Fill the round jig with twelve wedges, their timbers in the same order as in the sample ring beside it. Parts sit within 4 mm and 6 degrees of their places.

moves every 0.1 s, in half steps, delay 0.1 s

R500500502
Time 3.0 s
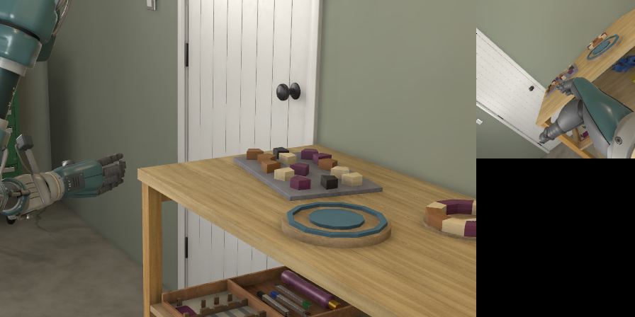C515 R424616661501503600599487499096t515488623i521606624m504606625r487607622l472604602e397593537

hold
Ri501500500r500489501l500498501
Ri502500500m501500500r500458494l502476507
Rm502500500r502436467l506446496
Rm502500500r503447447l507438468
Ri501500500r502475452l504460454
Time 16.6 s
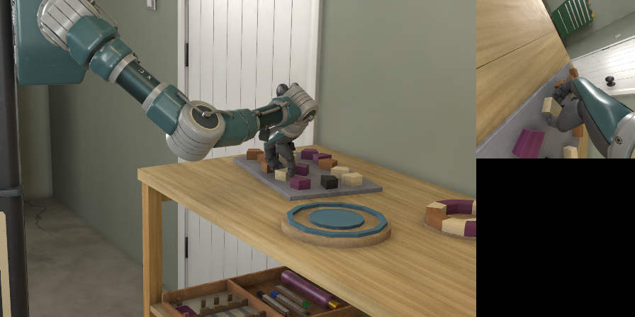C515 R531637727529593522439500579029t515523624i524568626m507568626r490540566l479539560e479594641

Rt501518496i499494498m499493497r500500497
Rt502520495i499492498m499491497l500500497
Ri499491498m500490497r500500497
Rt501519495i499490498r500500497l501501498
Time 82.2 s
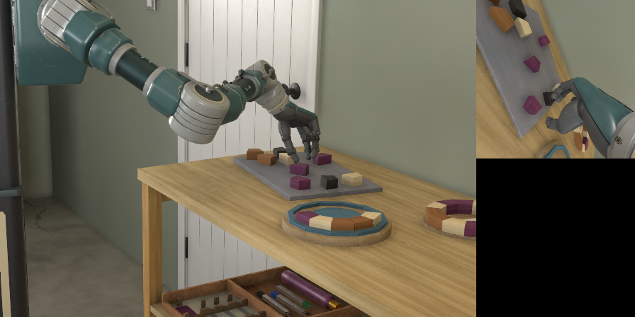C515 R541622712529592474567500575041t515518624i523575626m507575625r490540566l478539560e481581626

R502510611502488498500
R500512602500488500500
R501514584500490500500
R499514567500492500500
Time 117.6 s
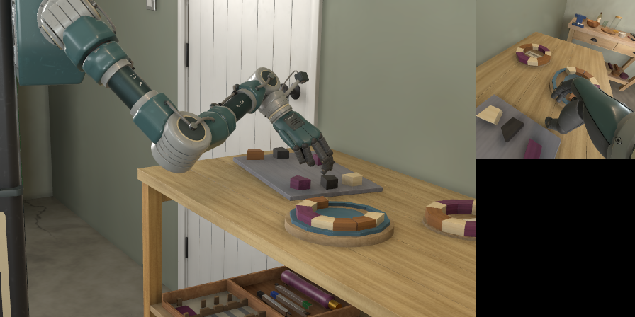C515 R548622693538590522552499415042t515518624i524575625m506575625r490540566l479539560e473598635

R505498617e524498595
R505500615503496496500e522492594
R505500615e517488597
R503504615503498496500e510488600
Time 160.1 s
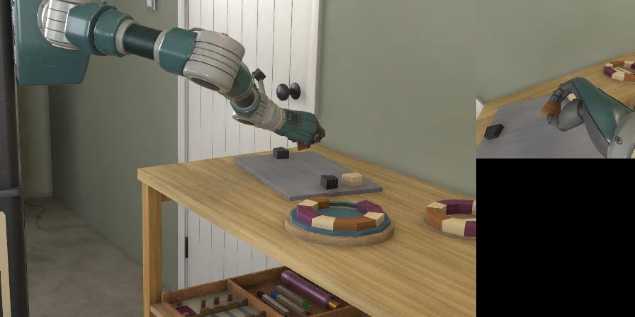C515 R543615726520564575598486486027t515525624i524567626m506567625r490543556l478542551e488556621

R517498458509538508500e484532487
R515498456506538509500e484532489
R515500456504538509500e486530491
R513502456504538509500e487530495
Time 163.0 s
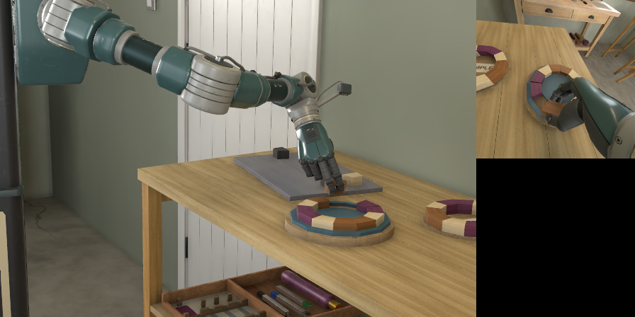C515 R556626668538592512499513401027t516525624i524567626m506567625r490543556l478542551e487567624

hold
R500502500500502498500
R502504500499502496500
R500512500
R498516500
R496522497
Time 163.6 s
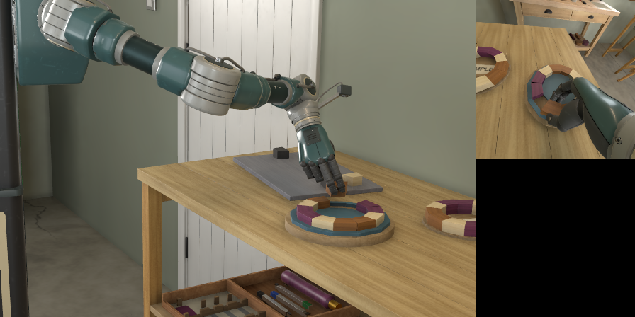C515 R557628668540591511499513401027t516525624i524567626m506567625r490543556l478542551e487568624

R495520495
R493518493
R494512491
R496506491
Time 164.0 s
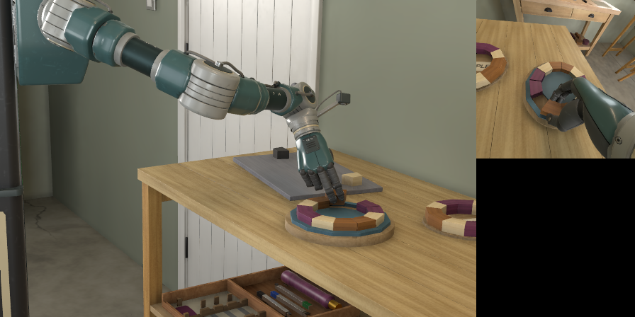C515 R556632667540591511499513401027t516525624i524567626m506567625r490543556l478542551e486569624

R497502493496500499500
R498500500488500500500
R497502505480500500500
R498504508480500500500
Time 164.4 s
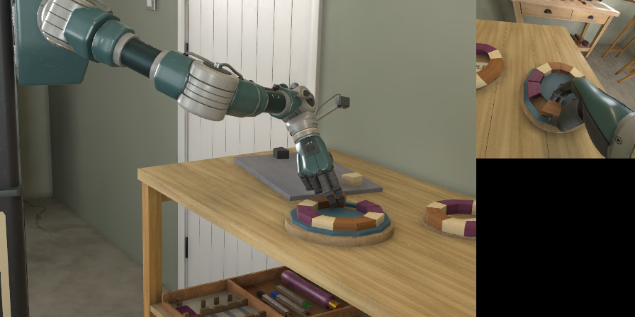C515 R556633665540591509499510401027t515525624i524567626m506567625r490543556l478542551e486570625

R498504508485502501500
hold
R497500504498500500500t501516496i499492498m500493498
Rt500505499i500497499m500498499
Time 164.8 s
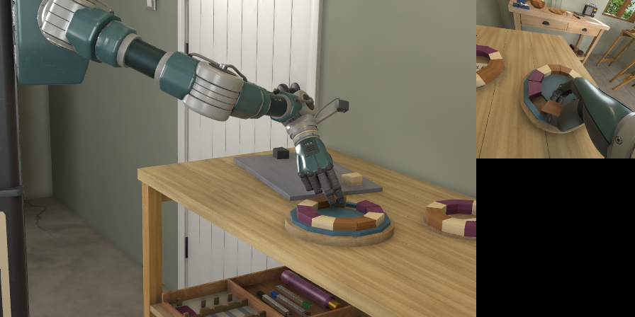C515 R556634666540592499498500400027t516525624i524567626m506567625r490543556l478542551e488571630

Rt500499500i500501500m500501500
Rt500499500i500501500
Rt500498500i500502500m500502500
Rt500498500i500503500m500503500
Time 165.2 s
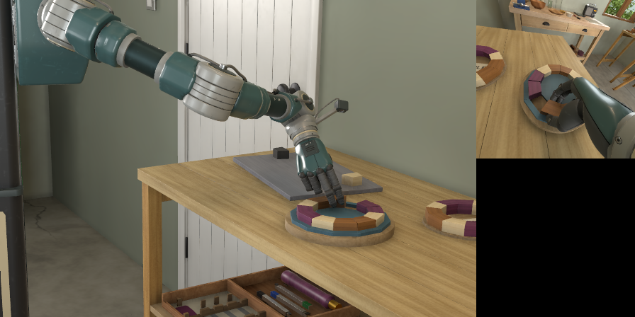C515 R556634666540592499498499400030t515523625i524568626m506568625r490543556l478542551e488571630

Rt500495500i500507500m500507500r500499501l500499501
Rm500507500r500499502
Rt500498500i500504500m500507500r500498506l500499504
Rr500499504l501497505
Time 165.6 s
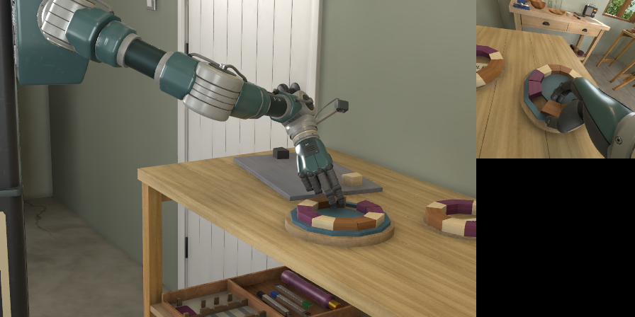C515 R556634666540592499498500400039t515519625i524574626m506574625r490542557l478541551e488571630

Rl501498506
Rr500498503
Rm499500500r500498503l500501503
Rm499499500r500499503l500500502
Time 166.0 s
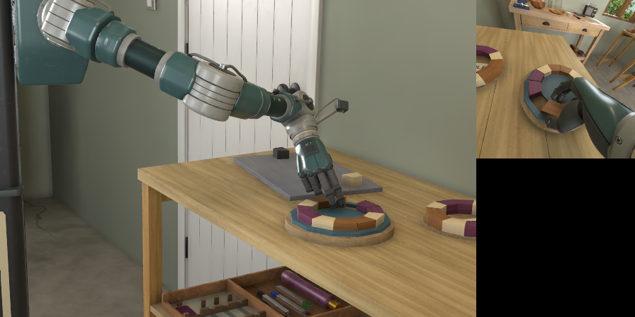C515 R556634666540592499498500400042t515519624i524575626m507577625r490540561l479539557e488571630

Rr500500502
Rm500498500
Rr500501501
R498496502t500499500r500501501
R498488502r500501501
R498476502
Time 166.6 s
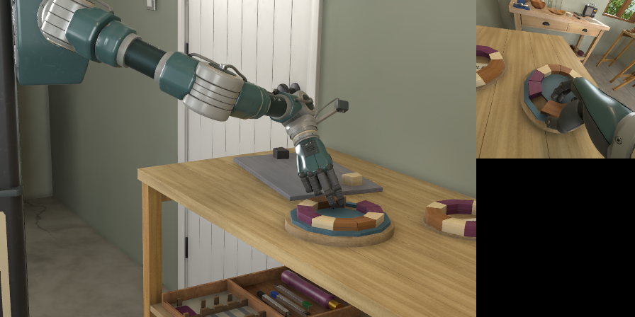C515 R556634666540592499498499400041t515519624i524575626m506576625r490540565l478539559e488571630

R498466502
R499462514500496500500
R505458534500486500500e513478509
R514460562500478500500
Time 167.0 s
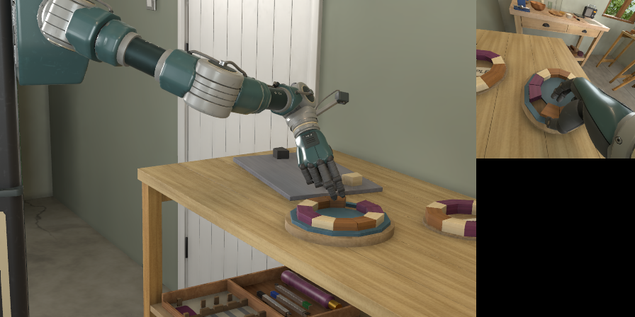C515 R556629667540592499499500400042t515518624i524575626m506575625r490540566l478539559e488569629

R521470588500472500500
R524484603500468500500
R527492608500466500500
R527496608502468498500e517496567
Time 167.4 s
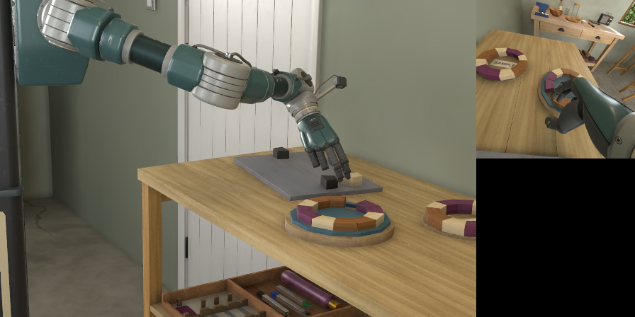C515 R560623683539592506517500401042t515518624i524575626m506575625r490540566l478539559e492567637

R525502607502468498500e516496571
R526508601500468498500e512498570
R524512593500470500500
R521514576500476500500
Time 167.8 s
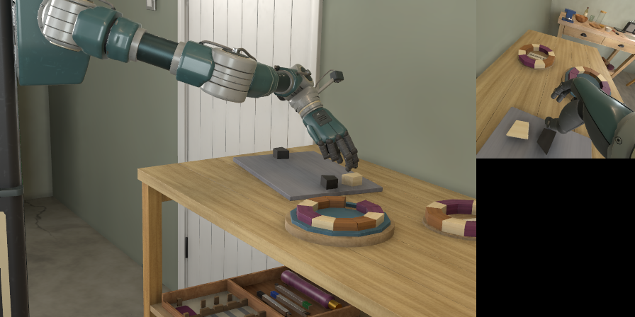C515 R566623704537592515539500408042t515518624i524575626m506575625r490540566l478539559e495566650

R517516559502480500500
R510518539502486498500
R506514522500492498500
R502508509500496500500
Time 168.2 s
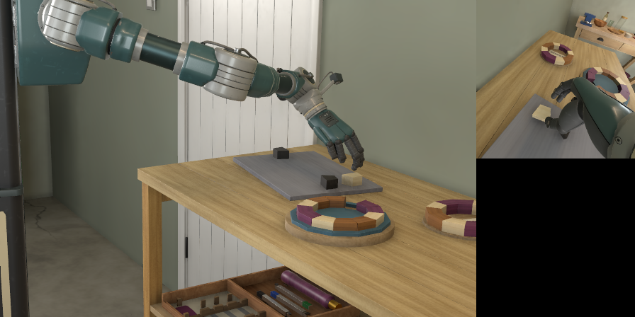C515 R570627717534592521551500414042t515518624i524575626m506575625r490540566l478539559e495568660

R499502504500498500500
hold
hold
hold
R501508504
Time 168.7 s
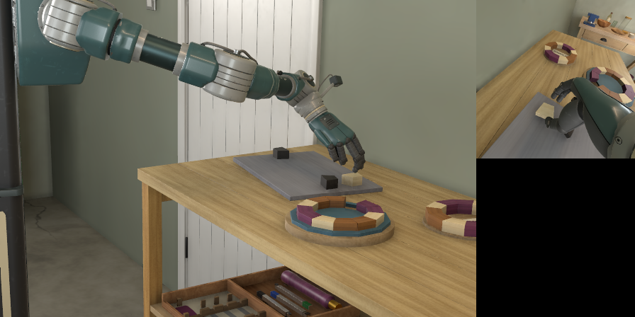C515 R570628718534592521553500415042t515518624i524575626m506575625r490540566l478539559e495568661

R504518509t500502500i500498500m500498500
R508526512t500505499i499497499
R508528510t500502500i500498500
R505526507t500505500i499497500m500498500
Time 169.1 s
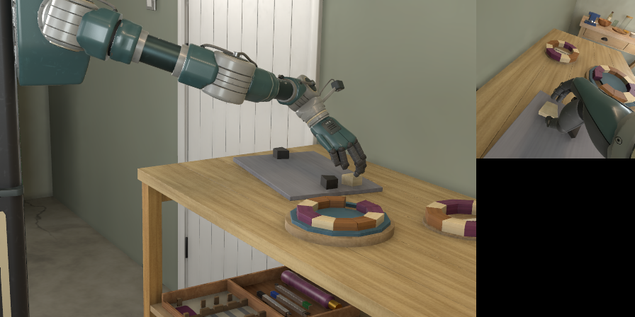C515 R572632720534592521553500415037t515521624i524573625m506574625r490540566l478539559e494570664

R502520502t500499500i500501500m500499500
R500510502
Ri500501500
R496500501m500501500
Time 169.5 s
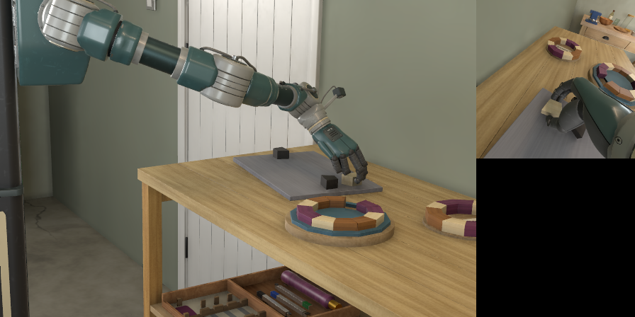C515 R573636720534592521553500415036t515521624i524573625m506572625r490540566l478539559e493572667

Rt500502500i500498500m500498500
Rt500504500i500495500m500495500
Ri500495500
Rt500504500i500495500m500495500
Rt500499500i500499500m501500500
